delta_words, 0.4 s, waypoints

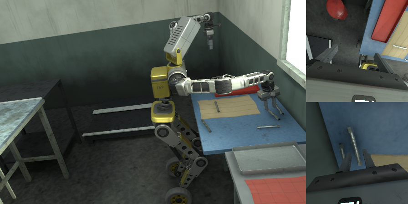R 578 839 1366, 16 99 1, -98 16 -15, 35. L 343 587 1935, 0 100 0, -5 0 -100, 110. Base. Camera 897, -7 46 89, 99 15 0

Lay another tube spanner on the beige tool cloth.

R right 13 down 44 cw 1 tipleft 3 L right 0 B500500500
